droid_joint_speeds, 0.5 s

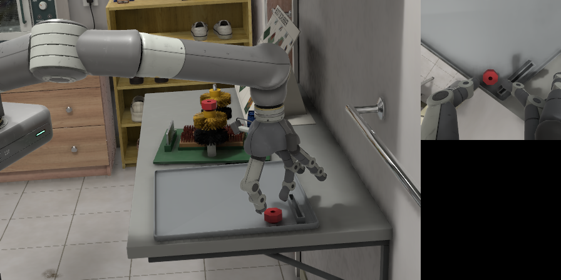R joints 27 71 70 76 -92 89 -49, 720 103 62, 1 2 -100, 42 91 2, 47, tips 0 -37 176, 30 125 157, 0 34 178, -30 124 157. Torso joints 720. Camera 1122 -1168 690, -36 86 -35, 93 37 -5

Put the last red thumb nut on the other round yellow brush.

[0.00, 0.08, -0.01, 0.01, -0.06, -0.06, 0.03, 0.69, 0.000, 0.000, 0.000, 0.000, 0.000, 0.000, 0.000, 0.000, 0.000, 0.000, 0.000, 0.000, 0.000]
